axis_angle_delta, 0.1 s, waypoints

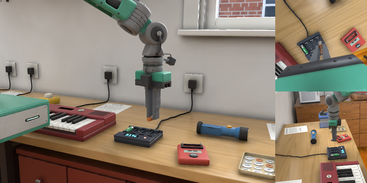R 428 404 92, 2 1 -100, 97 -24 2, 13. Camera 791 -468 355, -43 88 -19, 90 43 1

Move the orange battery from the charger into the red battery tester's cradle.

position: 1.5 -0.8 -0.1; rotation: 0.07 -0.17 -0.98 6.1; gripper: 0.0
